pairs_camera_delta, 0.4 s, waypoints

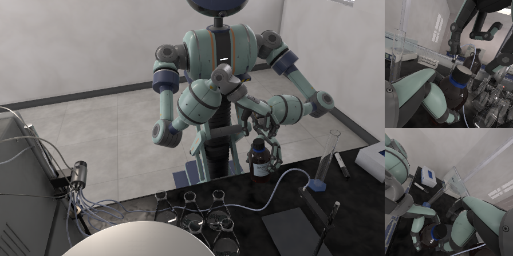R 209 16 826, 10 90 43, 95 5 -32, 56, tips 15 11 124, 24 83 126, 6 82 125, -10 40 66. L 225 120 884, -48 87 -15, -70 -27 66, 62, tips 16 -10 125, 20 -88 127, 3 -87 125, -13 -88 122. Camera 1594, -6 -80 -60

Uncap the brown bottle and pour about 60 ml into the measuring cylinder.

R: position x=-2 y=+0 z=+1 rotation rx=+11.8 ry=+33.1 rz=+11.6 grip=+1 thumb thumb_x=+0 thumb_y=+0 thumb_z=+0 index index_x=+0 index_y=+1 index_z=+0 middle middle_x=+0 middle_y=+1 middle_z=+0 ring ring_x=+0 ring_y=+0 ring_z=-1 | L: position x=+4 y=-2 z=+1 rotation rx=-1.0 ry=-4.2 rz=-6.1 grip=-15 thumb thumb_x=+0 thumb_y=-39 thumb_z=-10 index index_x=+0 index_y=+9 index_z=+1 middle middle_x=+1 middle_y=+21 middle_z=-3 ring ring_x=+0 ring_y=+5 ring_z=+0
